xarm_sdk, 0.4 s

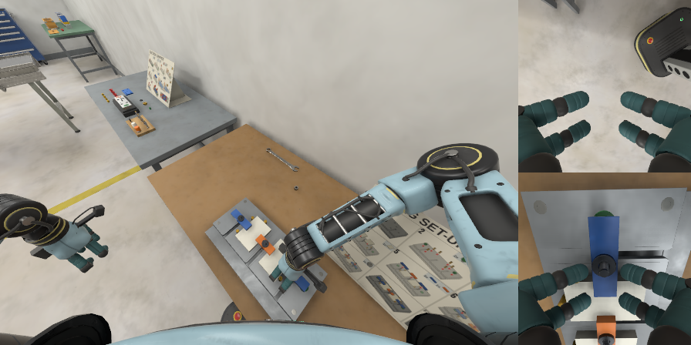R 246 -96 58, 0 0 -100, -68 73 0, 30, tips 19 -23 109, 19 23 109, -19 23 109, -19 -23 109. L 273 450 161, 0 1 -100, -58 -82 -1, 29, tips 19 23 109, 19 -23 109, -19 -23 109, -19 23 109. Base. Head 0 50. Camera 129 2 670, 65 0 -76, 0 -100 0
right.set_servo_cartesian([245.7, -95.5, 58.3, -180.0, -0.4, -136.8])
right.set_gripper_position(226)
right.move_thumb(18.6, -23.0, 109.1)
right.move_index(18.6, 22.8, 108.7)
right.move_middle(-18.6, 23.0, 109.1)
right.move_ring(-18.6, -22.7, 109.0)
left.set_servo_cartesian([273.2, 450.4, 161.5, -179.6, 0.0, -35.2])
left.set_gripper_position(221)
left.move_thumb(18.6, 22.7, 108.6)
left.move_index(18.6, -22.6, 108.7)
left.move_middle(-18.6, -22.9, 108.9)
left.move_ring(-18.6, 23.5, 109.0)
base.move(0.0, 0.0, 0.0)
head.move(-0.1, 49.7)

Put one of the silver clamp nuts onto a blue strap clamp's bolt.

right.set_servo_cartesian([245.7, -95.5, 93.2, -180.0, -0.4, -136.8])
right.set_gripper_position(224)
right.move_thumb(18.6, -22.5, 108.4)
right.move_index(18.6, 22.9, 108.6)
right.move_middle(-18.6, 23.2, 109.0)
right.move_ring(-18.6, -22.4, 108.8)
left.set_servo_cartesian([273.0, 450.4, 161.3, -179.6, 0.0, -35.2])
left.set_gripper_position(225)
left.move_thumb(18.6, 23.4, 108.5)
left.move_index(18.6, -23.3, 108.7)
left.move_middle(-18.6, -22.7, 109.0)
left.move_ring(-18.6, 23.9, 108.5)
base.move(0.0, -0.1, 0.0)
